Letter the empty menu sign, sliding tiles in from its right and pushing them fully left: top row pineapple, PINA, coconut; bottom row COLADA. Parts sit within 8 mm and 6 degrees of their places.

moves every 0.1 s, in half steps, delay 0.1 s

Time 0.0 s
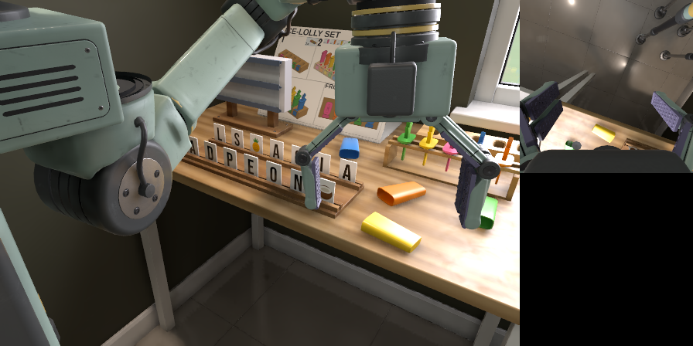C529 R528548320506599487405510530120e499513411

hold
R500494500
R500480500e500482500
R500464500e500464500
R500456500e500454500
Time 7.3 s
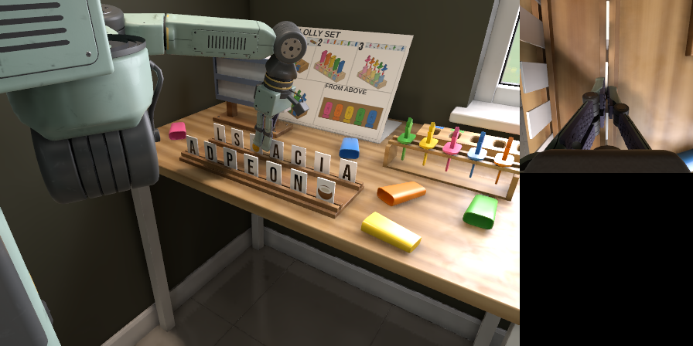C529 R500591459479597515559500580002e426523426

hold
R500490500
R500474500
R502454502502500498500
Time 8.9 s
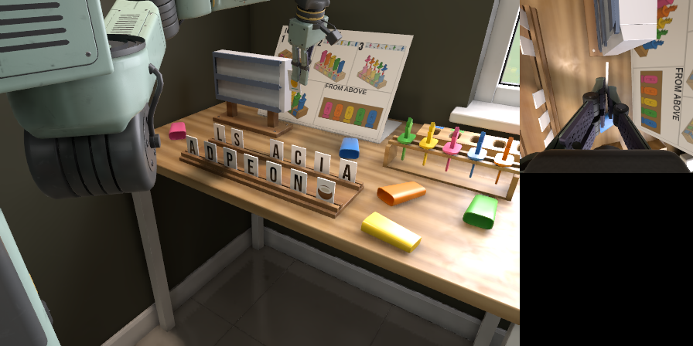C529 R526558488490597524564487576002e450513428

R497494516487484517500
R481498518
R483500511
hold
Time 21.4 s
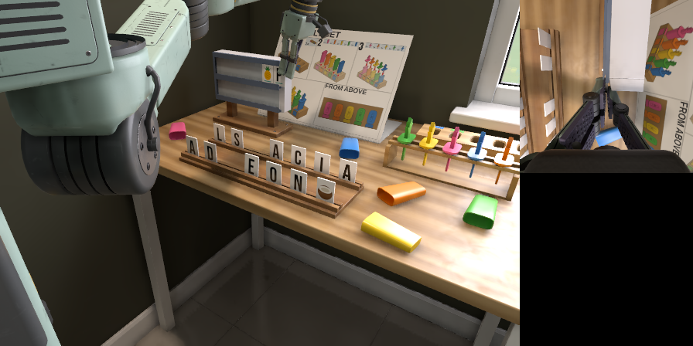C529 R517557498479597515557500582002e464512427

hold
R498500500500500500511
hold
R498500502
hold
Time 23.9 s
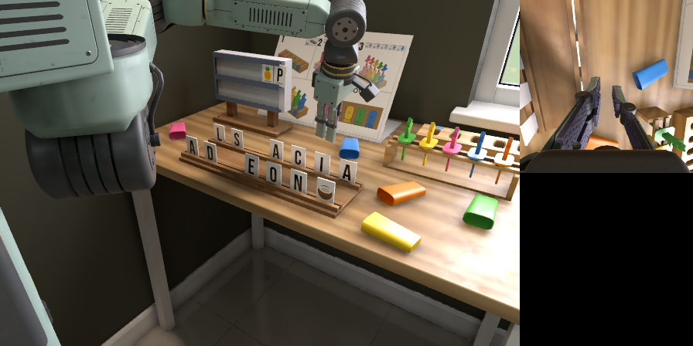C529 R536577439496596529561479576017e449510427

R505526469486494519500
R501524490495498506500
hold
hold
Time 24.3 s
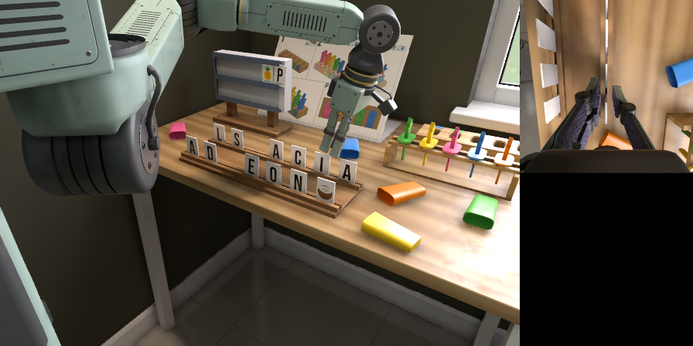C529 R538582431479597516559500581017e461512428

R500502500
R500510500
R500522500
R500532500
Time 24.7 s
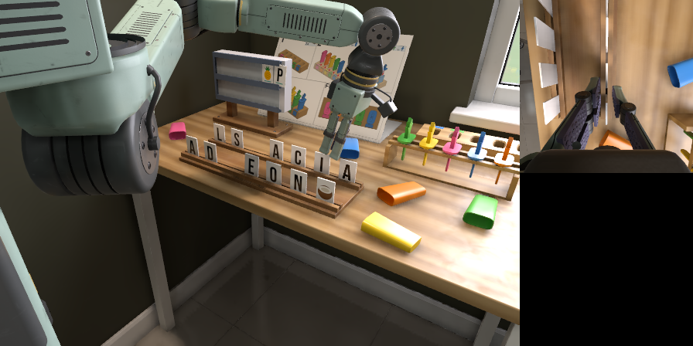C529 R538583431479597515559500581017e461513428

R500536498
R500530500
R500520500
R500510500
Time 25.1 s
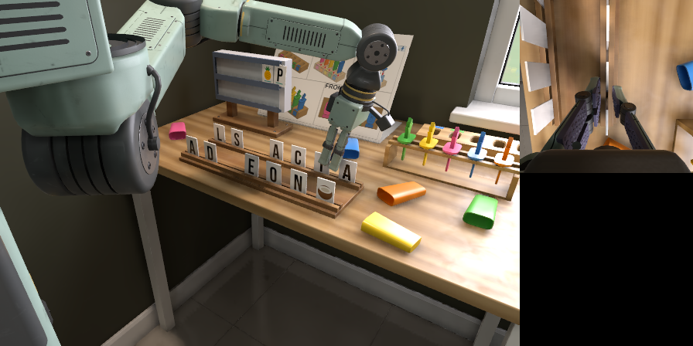C529 R538590431479597515559500581017e461516429

hold
hold
R500500500500500500483
hold
hold
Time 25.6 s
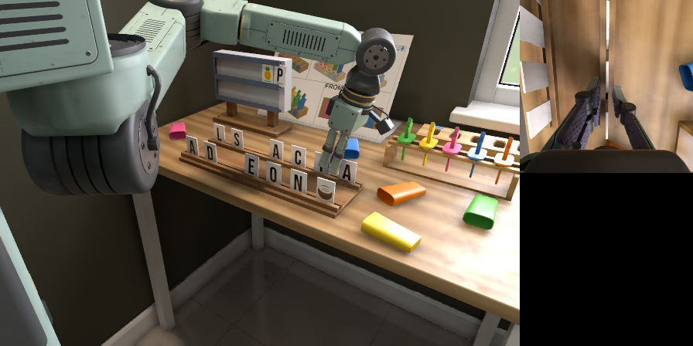C529 R538591431479597515559500581017e461517429

hold
hold
hold
R500498500
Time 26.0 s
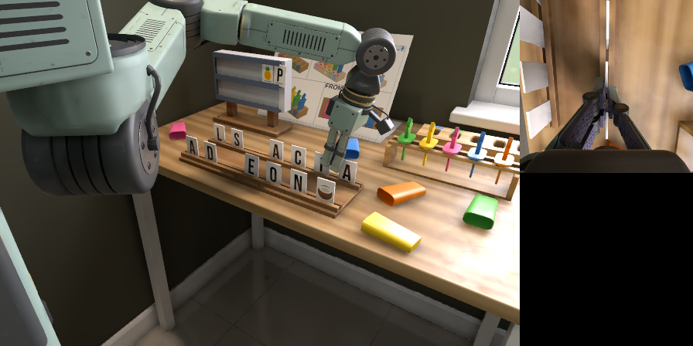C529 R538591431479597515559500581002e461517429

R500482500
R500464500
R501446508505504492500
R500440520512508481500
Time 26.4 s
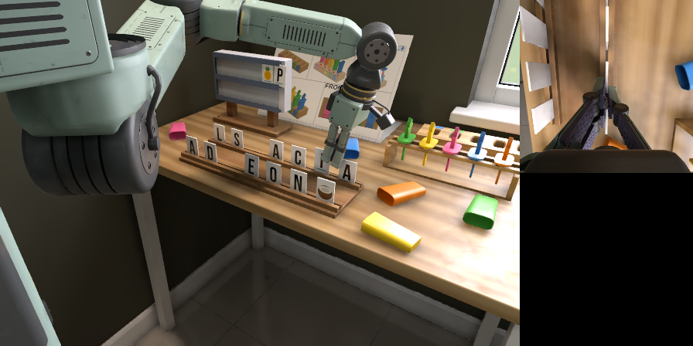C529 R538587431479597515559500581002e461515428

R497454542527516462500
R497470562540524447500
R496472579545528442500
R495464591542526450500
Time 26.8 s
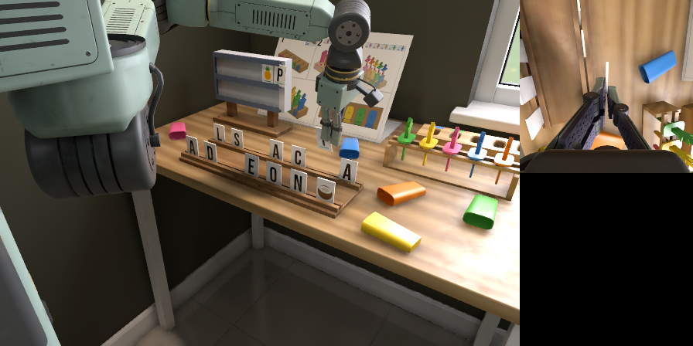C529 R537578439506594534564470571002e444510426

R492456601528520470500
R487452605509510491500
R483454608489496515500
R483456606475484532500e575476514
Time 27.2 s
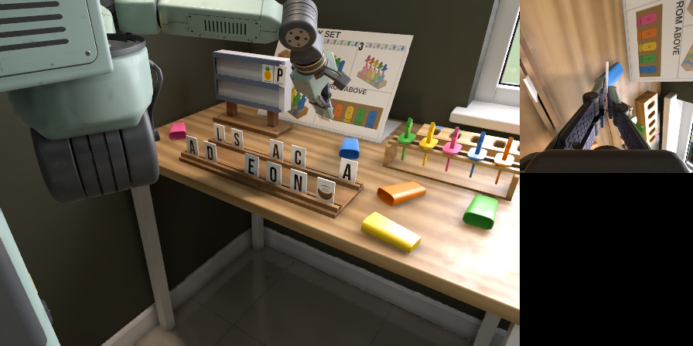C529 R536569460532581548563443553002e426513423

R487464583467478539500
R488472569465474541500
R485476559469474541500
R483478556473476540500
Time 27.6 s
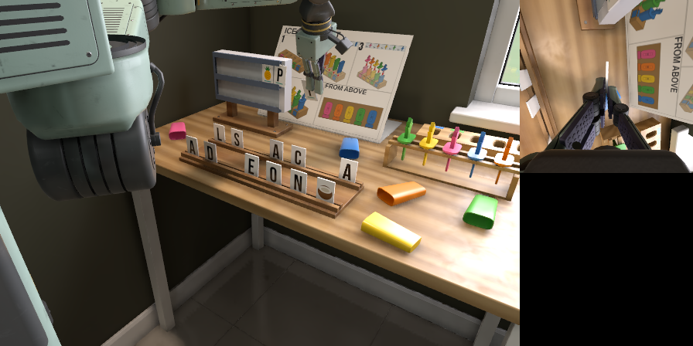C529 R533561477509594534565469569002e446509426

R482482548481482534500
R477488536490490521500
R474496524
R481500512
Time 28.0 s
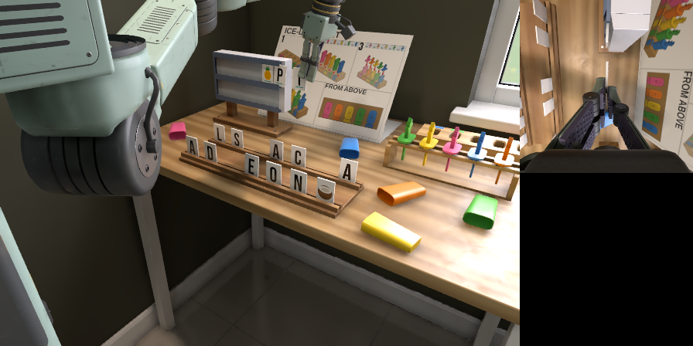C529 R529557489480597514558500582002e469510426

hold
R500502500
hold
hold
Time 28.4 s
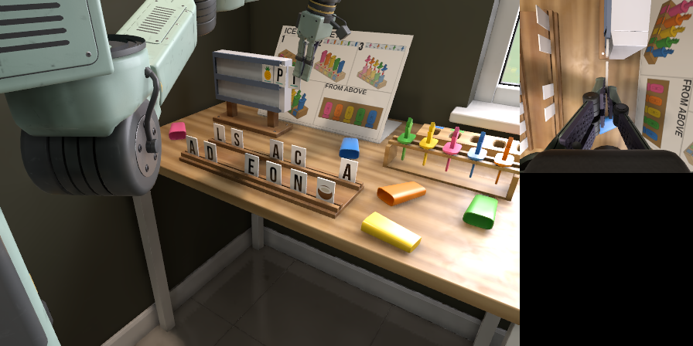C529 R526557491479597515558500582002e468510426

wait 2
R498500502
R494500504
R491500507
R491500507
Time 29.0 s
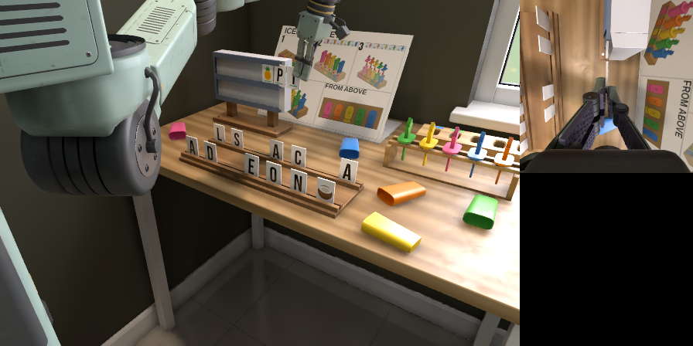C529 R526557491479597515558500582002e468510426

R491500507
R491500507
R491500507
R491500507
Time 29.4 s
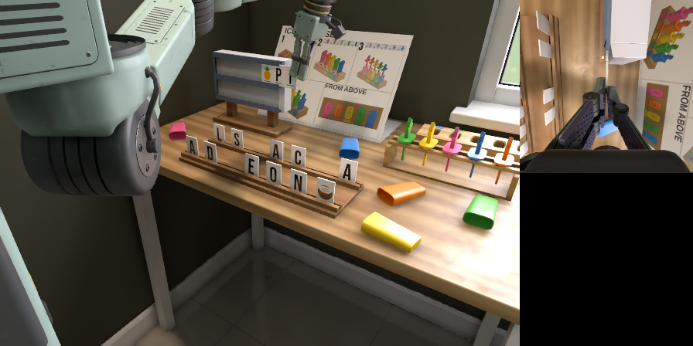C529 R523557493479597515558500582002e467510426

R491500507
R491500507
R491500507
R491500507
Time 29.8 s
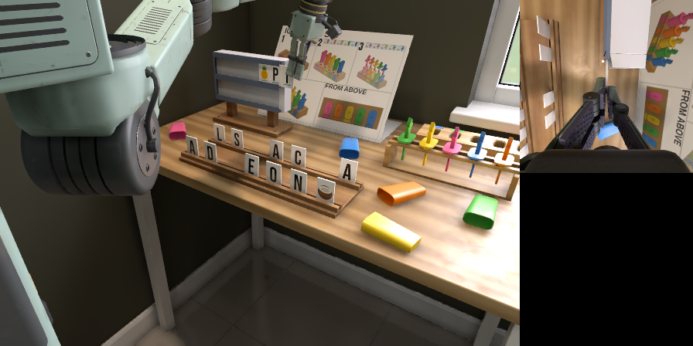C529 R521557494479597515558500582002e466510426

R491500507
R491500507
R489500507
R491500507
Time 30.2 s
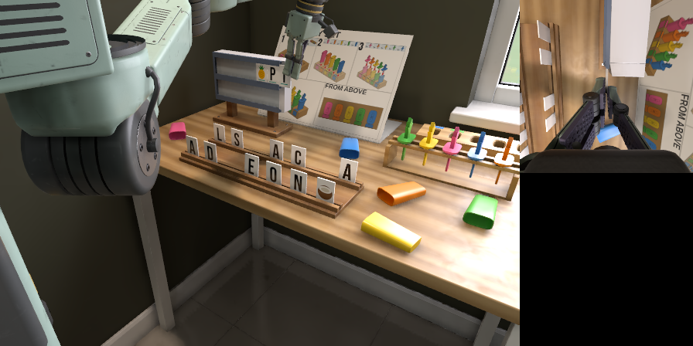C529 R519557495479597515558500582002e466510427

R491500507
R491502507
R491500507
R491500507
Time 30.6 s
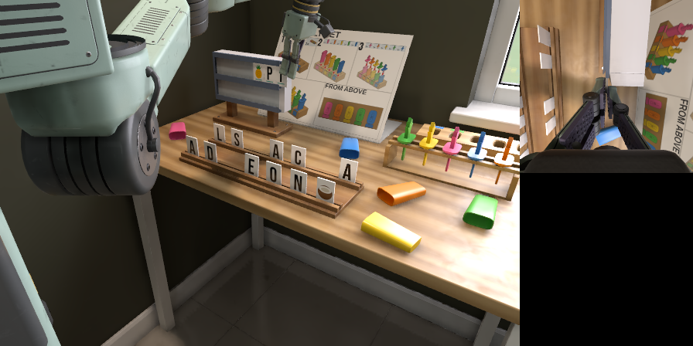C529 R517557497479597515558500582002e465511427

hold
R498500502500498502500
hold
hold
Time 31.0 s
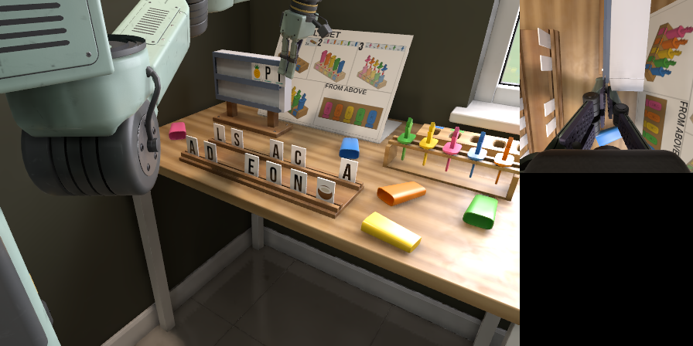C529 R517557498479597515558500582002e465511427

R498500500500500500511
hold
hold
hold
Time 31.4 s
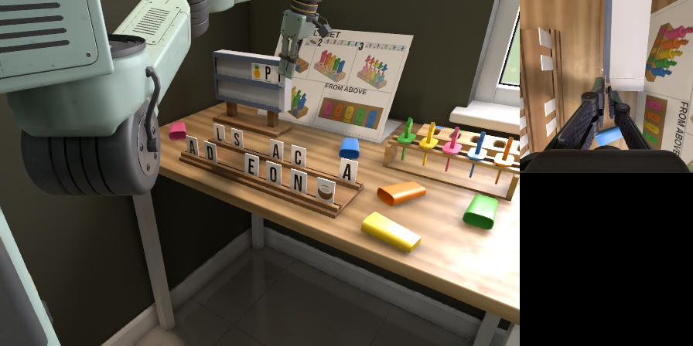C529 R517556497479597514557500582008e465511427

hold
hold
R500502500
R513502491
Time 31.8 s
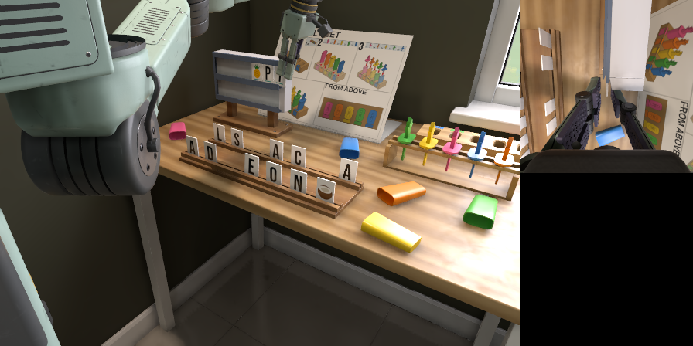C529 R517556497479597514557500582016e465511427

R526502480502500498500
R540506469509502487500
R539512463518502474500
R529518463527502462500
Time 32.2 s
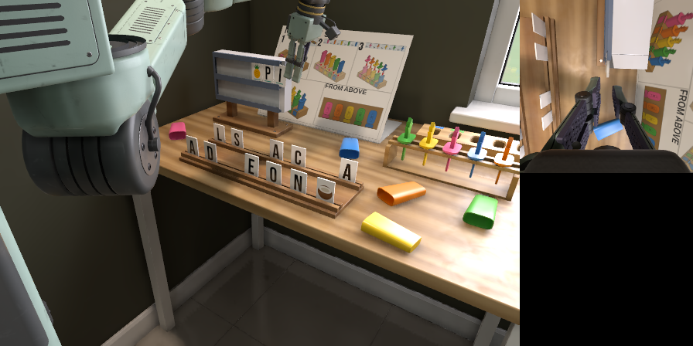C529 R523558493485597519558493581017e463510427

R517520466532504451500
R512522455534506449500
R512526429534508449500
R510528403529512457500e375524468
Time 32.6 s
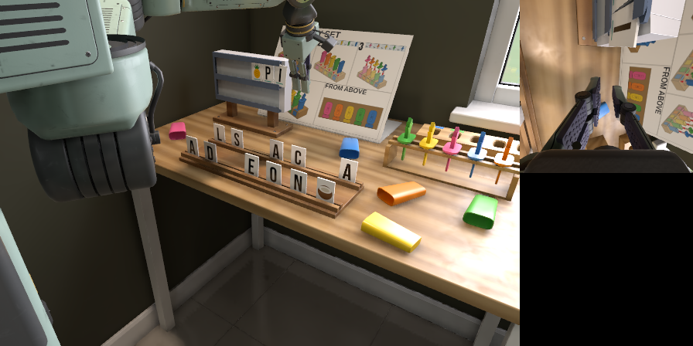C529 R526563484516589542552456574017e436509425

R507526387520514472500e413518473
R504524379513512487500e448504478
R500522380508512499500e475492484
R496520382501510510500e498490494
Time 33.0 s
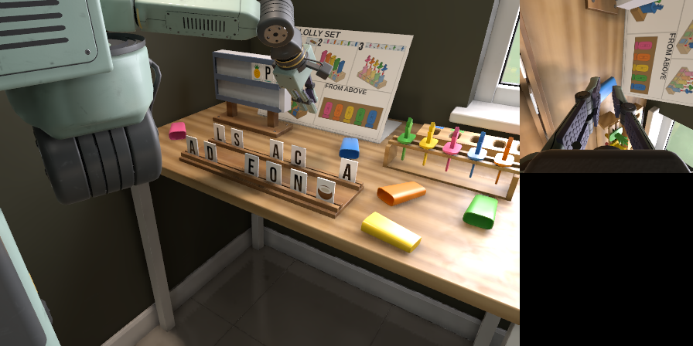C529 R527568460535578552548438561017e417512419

R496518382493506517500e515506511
R494518380486502523500e540502519
R492516382477496534500e567502531
R489512391468490545500e595490532
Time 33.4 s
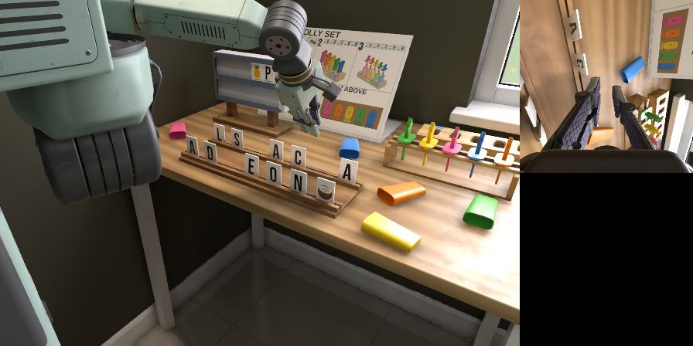C529 R526572435526585546558448563017e419511420

R489510397458484554500e619480528
R489514413460482553500e618480520
R490526431468484547500
R494536454477488532500
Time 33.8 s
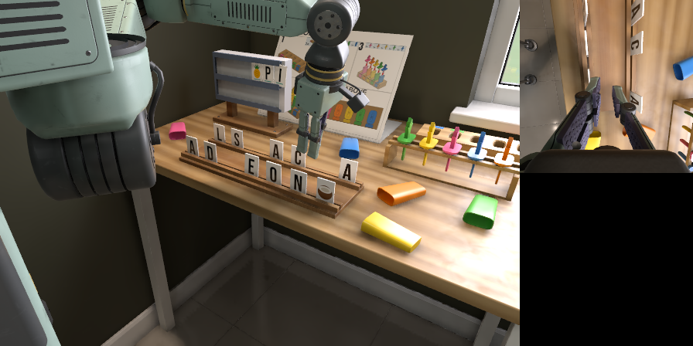C529 R523575415490597523562488578017e440508425

R498538480489494515500
R500530494
hold
R500504500
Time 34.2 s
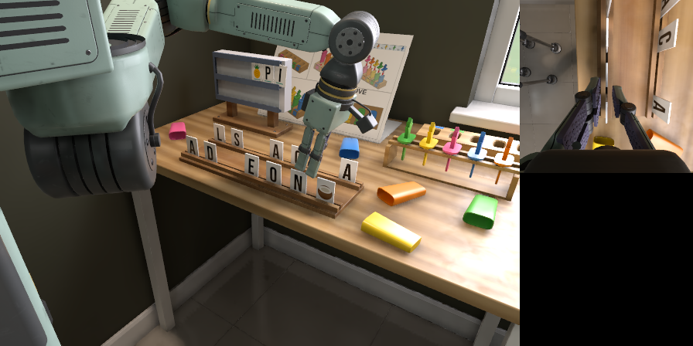C529 R523582411479597516559500581017e450511427

hold
hold
R500510500
R500522502
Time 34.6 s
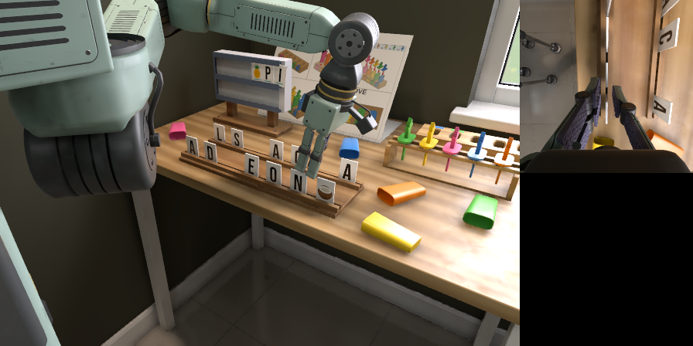C529 R523582411479597516559500581017e450511427

R500532502
R500534500
R500530498
R500522500
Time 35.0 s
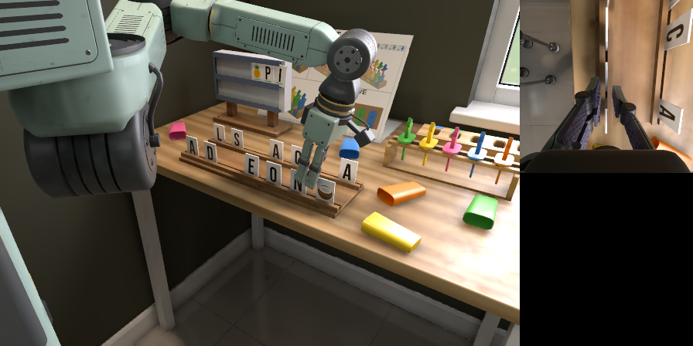C529 R523589411479597515559500581017e451514428

R500512500
hold
hold
hold
R500500500498500500483
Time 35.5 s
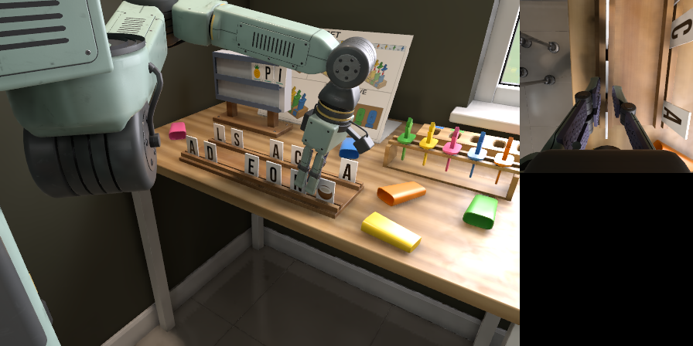C529 R523591411479597516559500581017e451515429

hold
hold
hold
hold
